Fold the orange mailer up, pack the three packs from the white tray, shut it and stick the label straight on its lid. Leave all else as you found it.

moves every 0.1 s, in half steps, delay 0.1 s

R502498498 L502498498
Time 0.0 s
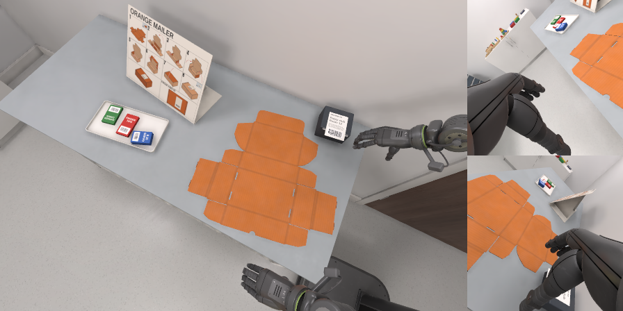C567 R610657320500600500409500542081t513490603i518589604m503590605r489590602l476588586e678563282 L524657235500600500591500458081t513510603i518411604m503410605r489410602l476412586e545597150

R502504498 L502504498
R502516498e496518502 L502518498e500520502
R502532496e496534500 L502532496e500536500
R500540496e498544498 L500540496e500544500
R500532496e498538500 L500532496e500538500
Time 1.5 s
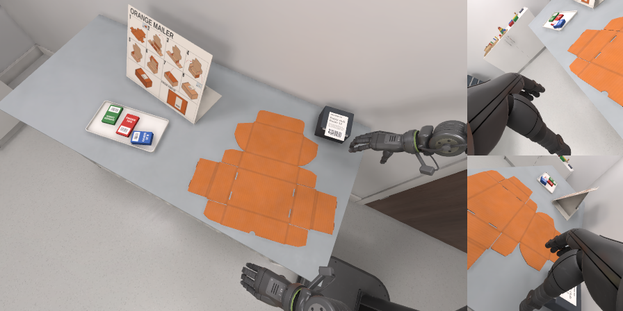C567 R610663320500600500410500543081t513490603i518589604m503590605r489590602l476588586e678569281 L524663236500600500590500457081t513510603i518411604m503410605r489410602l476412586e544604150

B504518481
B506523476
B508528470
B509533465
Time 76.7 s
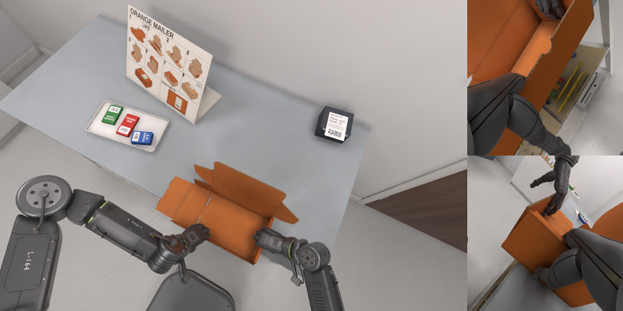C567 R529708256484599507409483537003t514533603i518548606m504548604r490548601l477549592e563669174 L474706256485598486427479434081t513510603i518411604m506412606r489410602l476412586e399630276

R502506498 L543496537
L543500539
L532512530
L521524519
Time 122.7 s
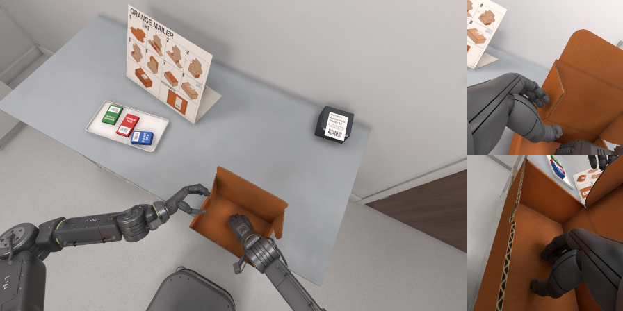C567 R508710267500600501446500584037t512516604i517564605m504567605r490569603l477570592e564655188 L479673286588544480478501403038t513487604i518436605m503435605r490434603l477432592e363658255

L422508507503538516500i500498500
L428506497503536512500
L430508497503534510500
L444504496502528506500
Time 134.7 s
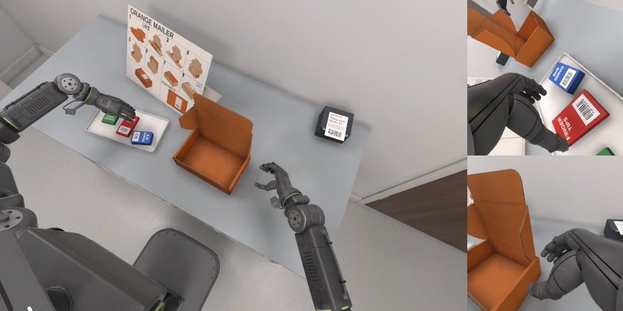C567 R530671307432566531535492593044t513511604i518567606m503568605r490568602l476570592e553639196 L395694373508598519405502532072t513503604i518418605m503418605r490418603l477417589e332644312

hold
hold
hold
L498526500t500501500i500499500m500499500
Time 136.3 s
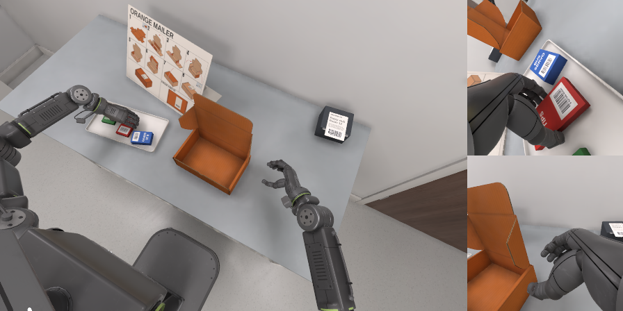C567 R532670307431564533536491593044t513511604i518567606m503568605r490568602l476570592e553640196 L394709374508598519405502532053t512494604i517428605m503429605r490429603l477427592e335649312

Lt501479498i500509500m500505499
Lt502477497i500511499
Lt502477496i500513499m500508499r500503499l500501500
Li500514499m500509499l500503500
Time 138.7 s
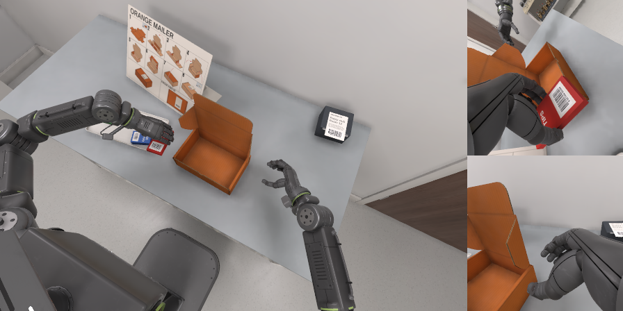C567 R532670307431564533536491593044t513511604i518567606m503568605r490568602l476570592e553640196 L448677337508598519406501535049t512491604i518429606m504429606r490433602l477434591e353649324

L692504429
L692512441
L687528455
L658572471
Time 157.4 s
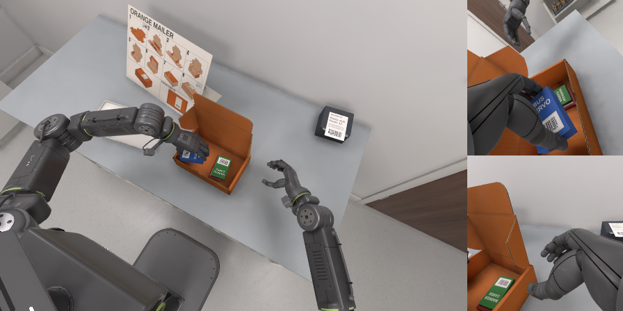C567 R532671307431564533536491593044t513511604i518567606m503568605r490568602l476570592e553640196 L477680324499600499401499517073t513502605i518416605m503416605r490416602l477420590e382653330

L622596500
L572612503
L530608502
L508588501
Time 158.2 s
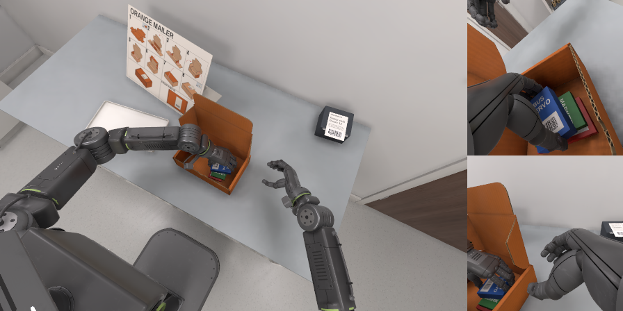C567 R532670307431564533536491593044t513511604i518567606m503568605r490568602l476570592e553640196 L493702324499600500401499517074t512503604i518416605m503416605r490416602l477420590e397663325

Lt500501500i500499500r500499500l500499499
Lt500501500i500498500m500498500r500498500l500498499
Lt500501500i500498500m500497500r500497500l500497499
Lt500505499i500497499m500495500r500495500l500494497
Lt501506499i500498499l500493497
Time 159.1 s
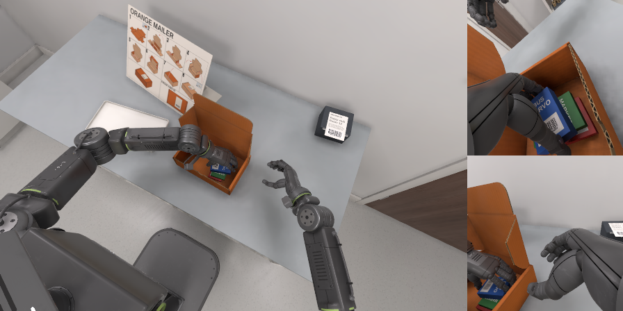C567 R532671307431564533536491593044t513511604i518567606m503568605r490568602l476570592e553640196 L493702324500600500401500517081t512511603i518412605m503410605r489410602l476413586e397663325

Li500497499
hold
hold
Li500499500
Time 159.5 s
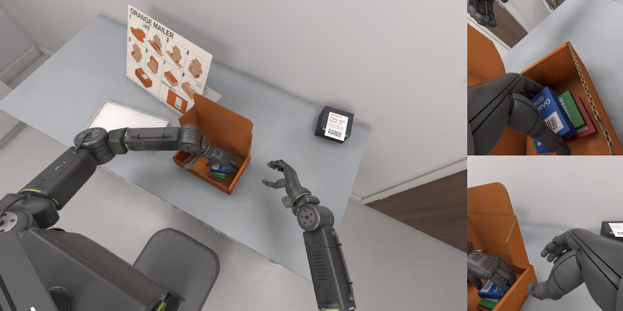C567 R532671307431564533536491593044t513511604i518567606m503568605r490568602l476570592e553640196 L493703324500600500401500517081t512511603i518409604m503410605r489410602l476412586e396663325

Li500501500
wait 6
L496498500
hold
hold
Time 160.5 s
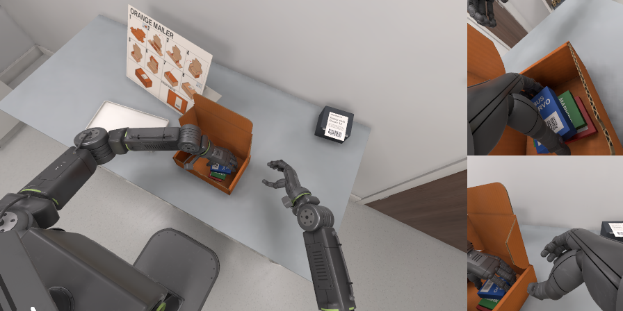C567 R532670307431564533536491593044t513511604i518567606m503568605r490568602l476570592e553640196 L493703324500600500401500517081t512511603i518410604m503410605r489410602l476412586e396663325

L498478498
L496456500
L482424503
L464402508e473454522
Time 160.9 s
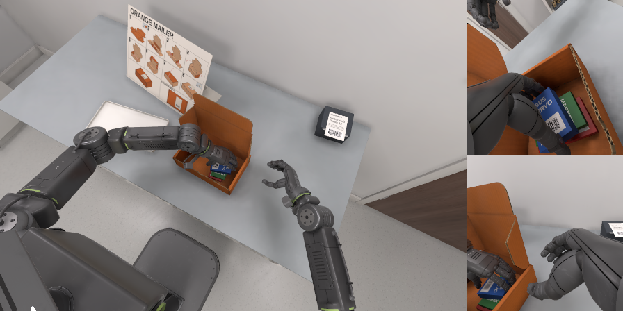C567 R532671307431564533536491593044t513511604i518567606m503568605r490568602l476570592e553640196 L493699324500600500401500517081t512511603i518410604m503410605r489410602l476412586e396661326

L441394510e452448525
L420400507t500495502i500507502m500503500r500503500l500502501
L398420501t500490502i500514502m500509500r500508500l501506503
L381442496t500487501i500516501m500512500r500512500l501508504
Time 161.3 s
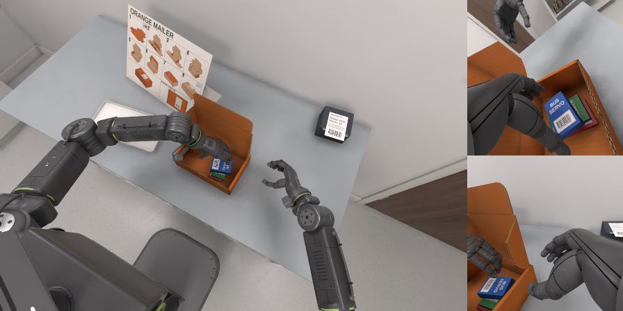C567 R532671307431564533536491593044t513511604i518567606m503568605r490568602l476570592e553640196 L484683326500600501401500517081t512509604i518414605m503412605r490412602l476414587e387653330

L372462503i500512500m500512500r500512500
L366476511i500510500m500512500r500512500l500507503
L368484527t501497499i500505500m500511500r500511500l500510502
R496500506500498504500 L370488539492498499500t500497498i500504500m500505500r500505500l500509502
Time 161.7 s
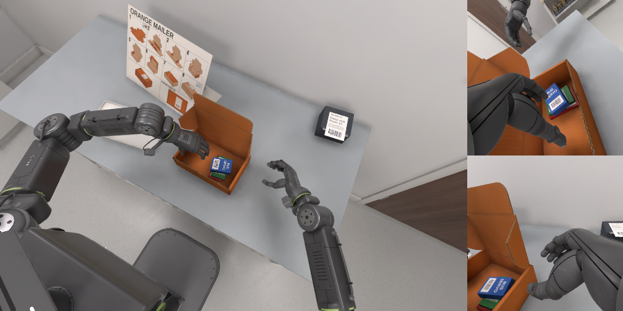C567 R532670307431564533536491593044t513511604i518567606m503568605r490568602l476570592e553640196 L465677327500600501401500517055t512496606i518430605m503427605r490426602l477422591e368651329

R487508545499488520500 L373494553472486494500t500496500i500501500m500501500r500504500l500504500
R476516588499474538500 L378498566449470487500t500495500i500504500m500502500l500502500
R470520614500462554500 L387500582431458485500t500498500i500501500m500502500
R468520612500458560500 L402500595421452481500t500496500
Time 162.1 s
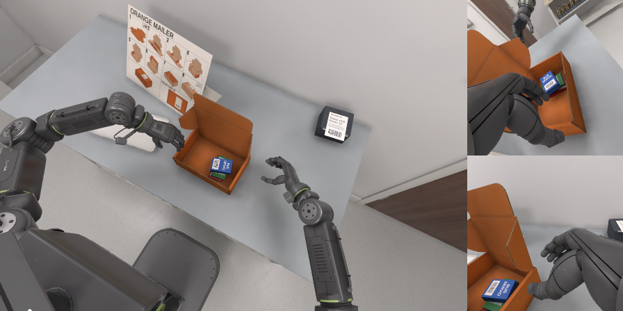C567 R530672314421556527530495595044t513511604i518567606m503568605r490568602l476570592e552647210 L446676334505599486401506508047t513492605i518433605m503431605r490432602l477430592e350650323

R475512578501470546500 L437496603418452480500t500492500i500503500m500503500
R485506541502484528500 L475494604418452480500t500498500i500499500m500501500e520518505
R493500513 L526494594420452479500t500499500
L566496580420450479500t500502500m500499500
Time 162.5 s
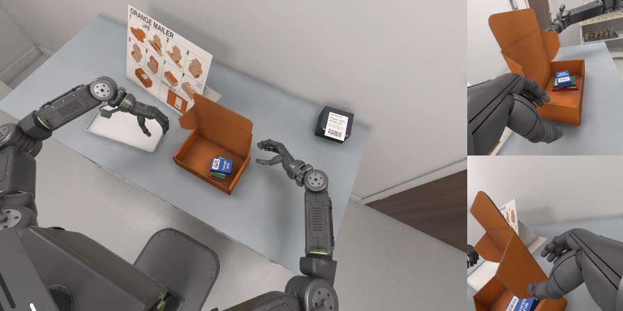C567 R526673327407535513514500599044t513511604i518567606m503568605r490568602l476570592e548655225 L437675349523582448403513478041t513487605i518434605m503433605r490432602l477430592e349652322

L593500566418450480500
L600500557420452479500
L594500550433458483500
L581498541449466487500
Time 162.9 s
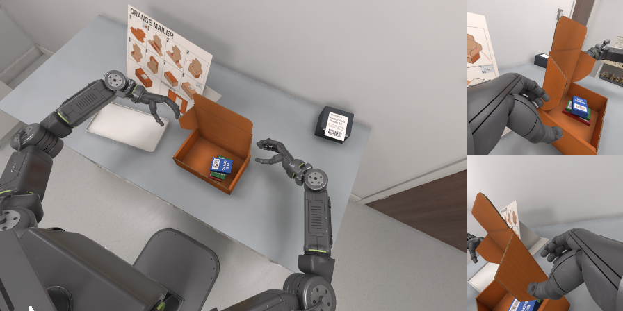C567 R526673327407534513514500599044t513511604i518567606m503568605r490568602l476570592e548655225 L451674360547550427414507449044t513489605i518433605m503433605r490432602l477430592e363658325

L556498526467478492500
hold
hold
hold
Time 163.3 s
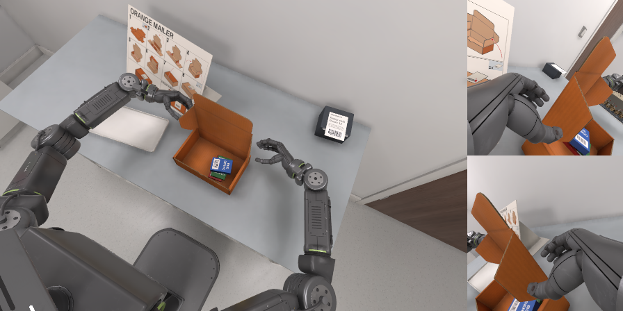C567 R526673327407534513514500599044t513511604i518567606m503568605r490568602l476570592e548655225 L460673364557534426421500439044t513489605i518433605m503433605r490432602l477430592e369660325

hold
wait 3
R498496498 L500500496
hold
hold
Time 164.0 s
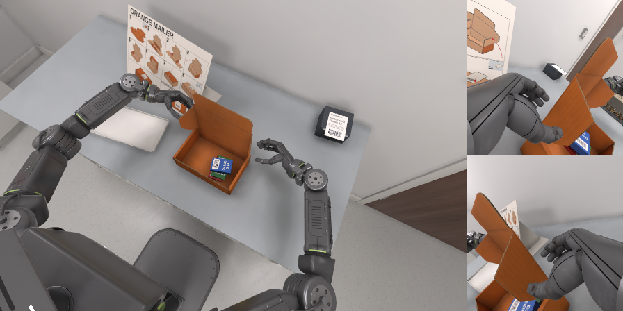C567 R526673327407534513514500599044t513511604i518567606m503568605r490568602l476570592e548655225 L461673364558534426421500438044t513489605i518433605m503433605r490432602l477430592e369660325

R498498498 L500498498
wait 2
R478498505 L519498485
R459498515t500502500i500498500m500498500r500498500l500498500e497498514 L536498471t500499500r500502500l500502500
R445498522t500508500i500496500 L550500463500498500500t500492499i500504500m500502500e512502503
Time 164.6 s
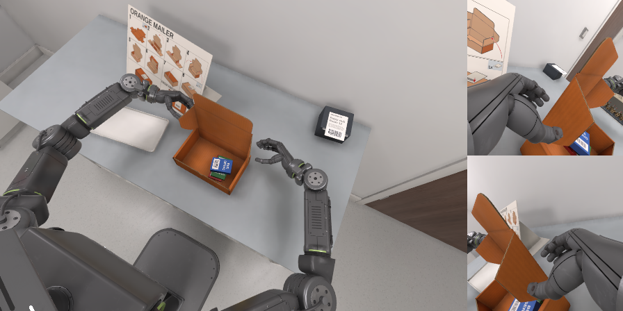C567 R525673327407534513514500599044t513511604i518567606m503568605r490568602l476570592e547655225 L462673363558534426421500438044t513489605i518433605m503433605r490432602l477430592e369661325

R443498524500504500500t500503500i500498500r500498500 L550500465500496500500t500498500i500502500r500502500l500501500
R449498523500510500500t500506500i500497500m500498500r500497500l500497500 L544498469500490500500t500494500i500504500r500503500l500503500
R455498521500516500500t501519496i500489498m500494499r500495500l500495500 L540498473500486500500t502482496i500510498m500506499r500506500l500507500
R463498519500520500500t502526493i500486497m500492498 L535498478500480500500t503469490i500517496m500509498r500505500l500505500
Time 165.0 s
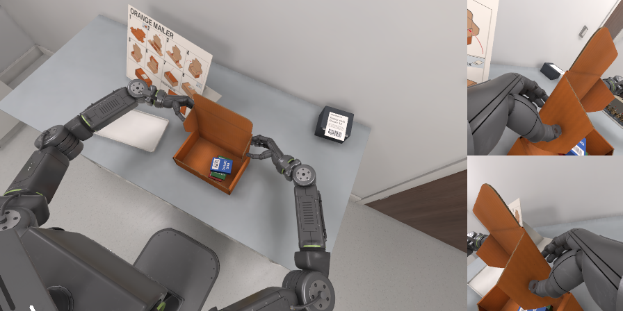C567 R516673331407534516517501599037t512515604i518564606m503565605r490565602l476566592e547655227 L470673358560534427423500436037t512485605i518436605m503434605r490435602l477433592e370661325

R471498514500522500500t502517496i500491498m500495499r500495500l500495500 L529498482500478500500t502478494i500512498m500507499r500504500l500504500
R477498512500522500500t501507499i500493499m500496500r500493500l500493500 L523498486500478500500t501490498i500508499m500505500r500504500l500504500
R483498509500522500500i500494500m500497501r500493500 L517498489500478500500t500495500i500508499m500504500r500507500l500507500
R487498509500520500500t501503500i500493499m500496500r500494500l501495500 L513500491500480500500t501495499i500509498m500505499r500507500
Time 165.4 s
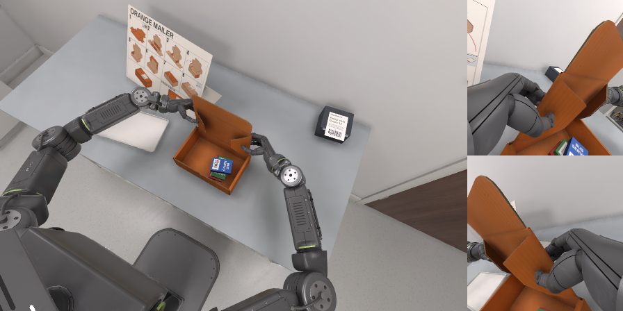C567 R512673334410534526528501596015t513530602i518555604m503559604r490558602l476559592e548654226 L474673356567534435431499428011t513468601i518446604m503443604r490441602l477440592e367661325

R490498507500520500500t501508498i500494499m500496500r500496500l501496500 L510498495500480500500t502492498i500509498m500505499r500506500l500506500
R492500507500520500500t502511497i500494499m500496499r500496500l500496500 L510498495500482500500t502490497i499509498m500505499r500504500
R494498504500518500500t502511496i500495499m500496499 L508498497500482500500t502489497r500503500l500503500
R496498504502516500500t502510496i500494498m500496499r500497500l500497500 L506498498500484498500t502489495i499509497m500504499r500503500l500503500
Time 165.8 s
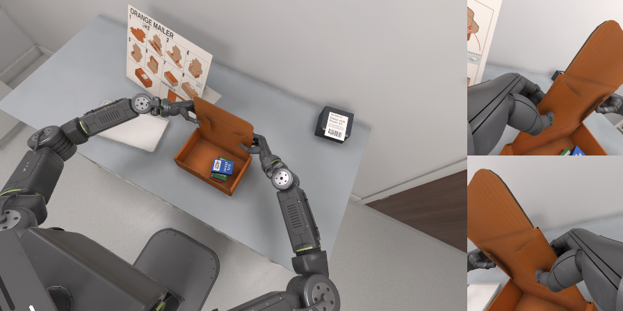C567 R511673336413534536538501592007t513533602i518550604m503554604r490552602l477554592e549651225 L476673356574534442439499421003t513465601i517450604m503449603r490448602l477446592e365660325

R496498504502514500500t502511496i499492497m500496499 L506498498502486498500t502487495i500511496m500504499r500503500l500503500
R498498504500512500500i499491497r500498500l500498500 L506498500502488498500t502486494i500512496m500505499
R496498504500510500500t502513495i499489496m501497499r500498499 L506498500500490500500t503485494i500513495r500505498l500502500
R496498504t503514494m501496499r500495498l500499500 Lt503483492i500514494m501506498l500502500
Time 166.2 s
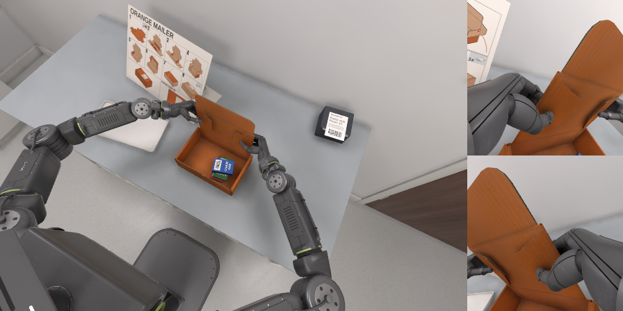C567 R512673337416534543546501589004t512534601i517550604m503551603r490551603l477551592e550648224 L477673357579534449445500416002t512464601i517451604m503450604r489450603l477449592e363658325

Rt503515494i500488496l500499500 Lt503482491i500515494m501507497r501505498
Rt504516493m500496499l500499500 Lt504481491l500502500
Rt503513495i500490497r500497499 Lt503485493i499512496m500505498r500503499l500501500
Rt501505499i500497499m500499500r500499500 Lt501495498i499504499m500502500r500501500l500499500
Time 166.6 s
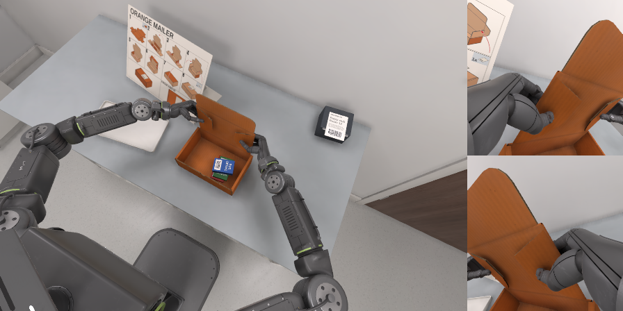C567 R512673337417534545547501588004t512533602i517549604m504550604r489550602l477550592e550647225 L477673357580534450447499415002t512465602i517451604m504451604r489451602l477451592e363658325

R494500498t500499500i500501500m500501500r500501500l500501500 L504498494t499500500i500499500m500499500r499499500
R492500497500496500500i500502500m500502500r500502500l500502500 L501498492502502500500t500501500i500498500m500498500r500498500l500498500
Rt500498500i500502500m500503500r500503500l500503500 L501500492502506500500t500502500i500498500m500497500r500498500l500497500
R496498494500492498500t500498500i500503500m500503500r500503500l500504500 L498500494500508500500t500502500i500498500m500497500r500497500l500497500
R501498492500490498500t500493500i500506500m500506500r500507500l500508500 L494500498500510500500t500507501i500494500m500494500r500492500l500493500
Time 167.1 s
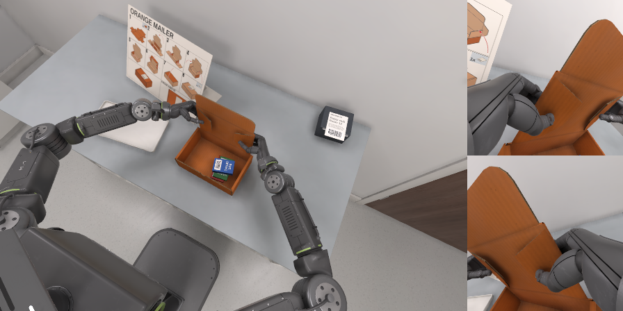C567 R511673337416534543546501589010t512530602i517553604m504553604r489553602l477553592e550648225 L477673357579534449445500416008t511468602i517448605m504448604r489448602l477448592e363658325

R511498489500486500500t501483502i500514501m500511501r501510500l500513500 L486500503500514502500t501517501i500486500m500488500r500491500l500485500
R521500485500484500500t501481501i500516500m500511501r500510500l500512500 L477500510500516500500t502521501i501483500m500488501r500487500l500486500
R537500477500480500500t502481501i500511500r500509500l500509500 L461498519500520500500t502520500i500489500l500489499
R550498469500476500500t501487500i501502500 L446498526500524500500t502515500i500498500
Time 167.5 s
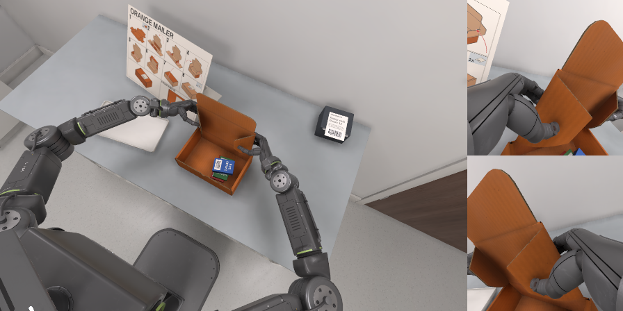C567 R514673335413534536538501592042t513512604i517568605m504564605r489563602l476566592e549653223 L474673358574535443439499421041t513488604i518432605m504435605r489436602l477434592e364661324

R566498461500472500500t501492500 L432498535500528500500t500504501
R571498457502472500500t500502501i500497501e498508498 L428496539500528500500t499496501
R556498466502478502500t500507501e498504502 L444498530500522498500t499493501
Ri500499500
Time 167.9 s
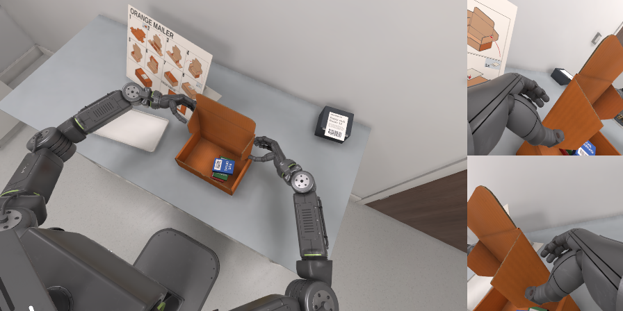C567 R524673329409534523525501597046t513508604i517566606m504565605r489566602l476568592e548655222 L464673363565535433428499430043t513490604i517434605m504434605r489434602l476432591e365661324

Rt499505500 Lt500497500
hold
L498498498
Rt500501500
R501468492500502496500t500505500i500495500m500496500r500495500l500496500 L498506496502500502500t500506500i500494500m500494500r500494500l500494500
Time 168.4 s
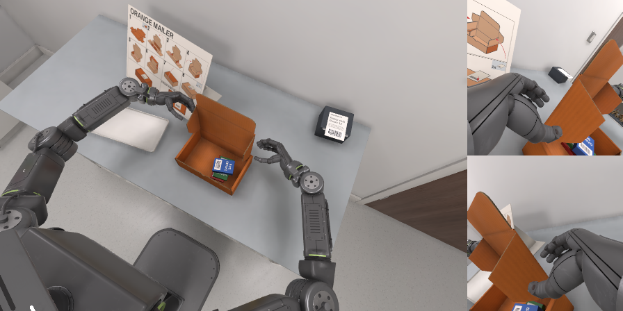C567 R525673328408534521522500597041t512512604i518565605m504565605r489566602l476568592e548655222 L462673364564534431427500432040t513487604i517434605m504434605r489434602l476432591e366661324

R504418478497504488500 L493522492504500504500t500512500i500488500m500488500r500488500l501492500
R504366476495506480500t500505500m500496500 L489536489t500517500i500484500m500483500r500484500l501489498e492504495
R497334486492506476500t501511498i500495499l500498500 L485544485506500506500t500518499i500484500m500482500r500482500l501489496e489508493
R483328511492508476500t500501500i500499500 L485548485506500506500t500513499m500486500r501489500l500491496e491510493
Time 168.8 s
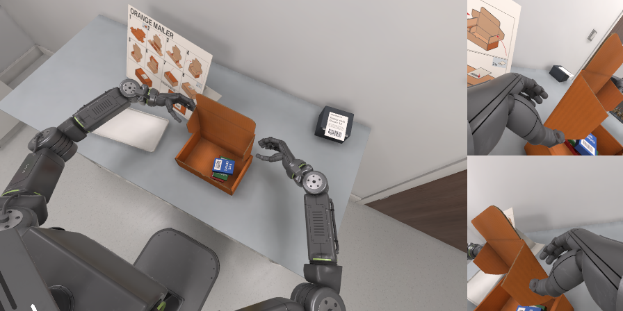C567 R526661325411540522524501597031t513517605i518561605m504561605r489562602l476564592e552645218 L461677363563536431427500432067t513500605i517421605m504421605r489421603l477422590e364662324

R467334542492508476500t501510498i500495499m500497500 L485548487506500506500i500494499m500492500r500492499
R440356566492508476500t500496501i500502501m500500501 L489550489506500506500t500503499i500497499l499494497
R409386582492508474500 L495552488506502506500
R380424588492508474500m500501500e463418609 L501552488506502506500r500499500
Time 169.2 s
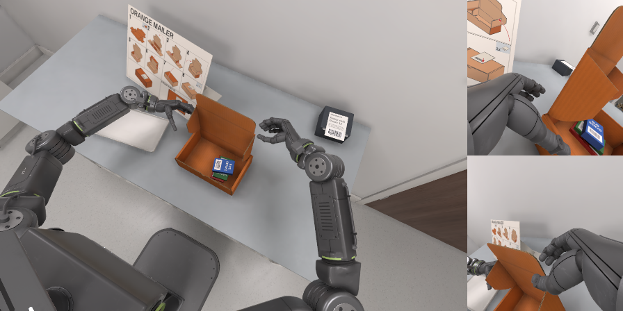C567 R521636332418552523528502596024t513523604i518558605m504560605r489561602l476563592e552631228 L459685362562540433427500432081t513510603i518412604m504410605r489410602l477413586e363664322

R358460590492508474500e453422607 L505550488506502506500
R346490587492508476500e441432612 L509548489506500506500
R341514583494508476500 L511548491506500506500
R366522567497508478500 L517544489506506506500
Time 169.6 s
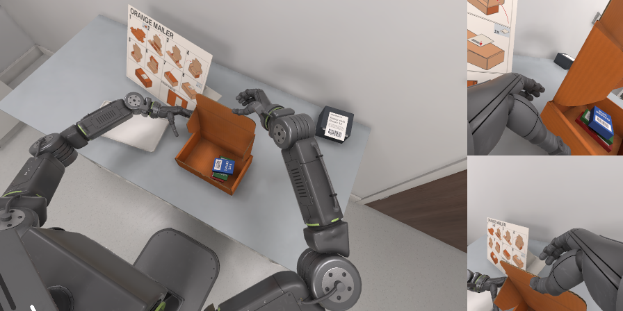C567 R500630346426563523532503595030t513518605i518561606m504561605r489561602l476563592e544619245 L460693360560544434426500433081t513511603i518411604m504410605r489410602l476412586e364667321

R411520542 L525530486506514504500
R455510519 L531516486504524504500
L535508484504528504500
R498500498500500500500 L531504486504526504500
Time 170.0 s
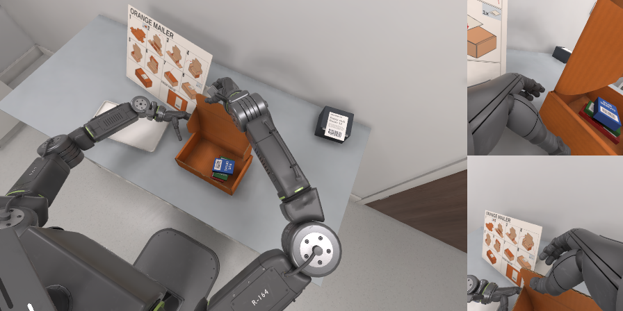C567 R487633354432569525535501594030t513518605i518561606m504561605r489561602l476563592e538616253 L464698358554547430421500439081t512511603i518411604m504410605r489410602l476412586e372668322

hold
hold
L502498498500502500500
hold
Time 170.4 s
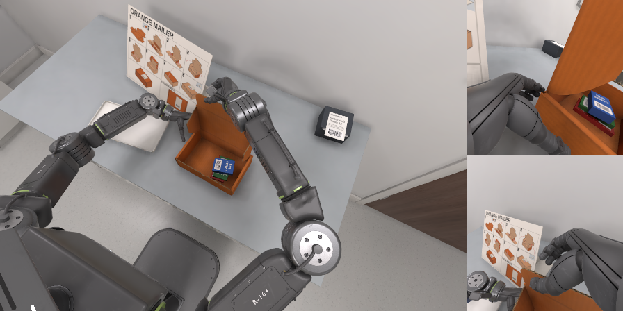C567 R487633354432569524535502594030t513518605i518561606m504561605r489561602l476563592e538616253 L467699357547549426416500446081t512511603i518411604m504410605r489410602l476412586e376668323

hold
hold
hold
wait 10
R498516498498500502500 L506498494502506500500
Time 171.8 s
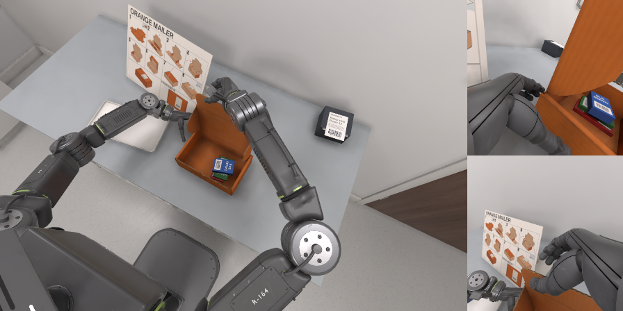C567 R487633354432569524535502594030t513518605i518561606m504561605r489561602l476563592e538616253 L467699357547549426416500446081t512511603i518411604m504410605r489410602l476412586e377668323

R498532498496500502500 L511498489502510500500
R498546498494500502500 L515498485502514502500
R500548498494500502500t500504500i500496500m500498500r500497500l501498500 L517498485502514502500
R500534496494500502500t500506500i500494500m500495500r500494500l501495500 L513498483502514502500
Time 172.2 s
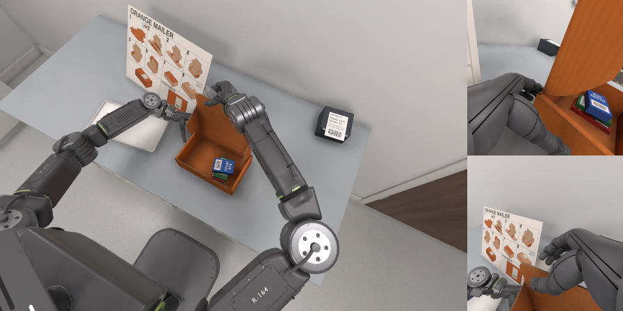C567 R486639354431569523535504593029t513519605i518560606m504560605r489561602l476563592e538619253 L468699356542549424413500451081t512511603i518411604m504410605r489410602l476412586e380667324

R500518496i500494500 L511498481502514500500
Rt500505500i500494500m500495500r500494500l500496500 L505498484
Rt500504500i500494500m500495500r500494500l500495500
Rt500504500i500494500m500495500r500494500l500495500
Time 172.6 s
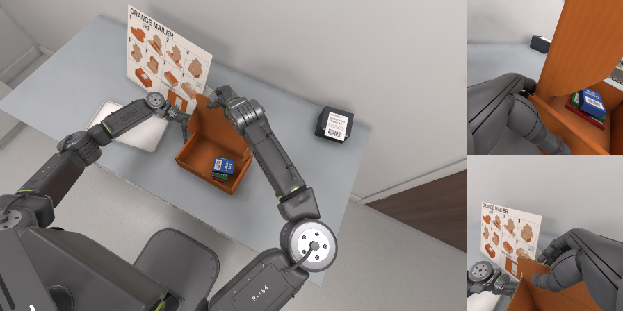C567 R486641354431569522535506593016t513525605i518552606m504554605r489554602l477557592e539620253 L470699354538550422410500457081t512511603i517411604m504410605r489410602l476412586e382667324

Rt499505500i500493500m500495500r500494500l500495500
Rt499505500i500493500m500495500r500494500l500494500
Rt500505500i500493499m500495500r500494500l500494500
Rt500505500m500495500r500494500l500494500
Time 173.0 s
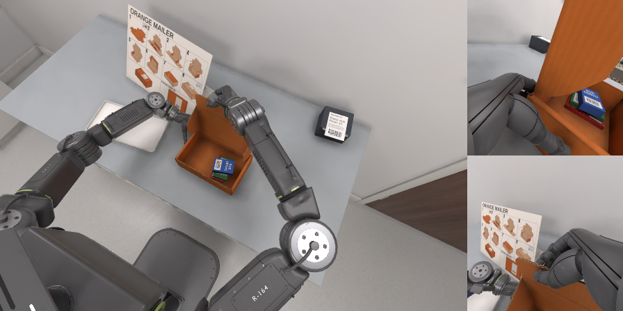C567 R486642354431569521535506593004t512530605i518545606m504548605r489546603l477550592e539620253 L470699353537550422410500457081t512511603i517410604m504410605r489410602l476412586e382667324

Rt500503500i500498499m500495500l500494500
Rt500501499m500495500 Li501501500
Rt502517493i499490496m500497498r500496499l500494500
Rt504532482i498481491m500494495
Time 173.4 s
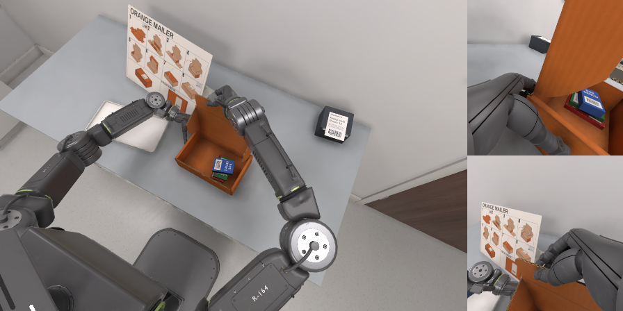C567 R486641354431569521535506593000t512531605i518544605m504544605r489542603l477544592e539620253 L470699353537550422410500457081t512511603i518411604m504410605r489410602l476412586e382667324

Rt507542471i497476486m501491493r502493497
Rt507540472i497476486r502493496
Rt506539474m500491495r502492496
Rr501493496 Li499500500
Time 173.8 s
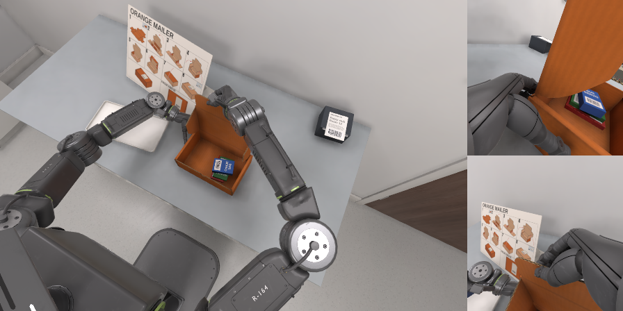C567 R486642354431569522535506593000t513534604i518544605m506543604r489541602l477541592e539620253 L470699353537550422410500457081t512511603i518411604m504410605r489410602l476412586e382667324

hold
Rm501492496
hold
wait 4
R493500482523498488500
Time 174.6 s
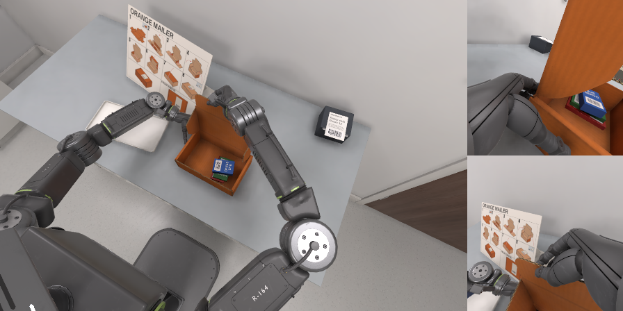C567 R486642354431569522535506593000t513534604i518544605m501543604r489541602l477541592e539620253 L470699353537550422410500457081t512511603i517411604m504410605r489410602l476412586e382667324

R484500471546498475500
R482500467564496466500
R484500471572496461500t505538474i497474485
R489502481574496461500
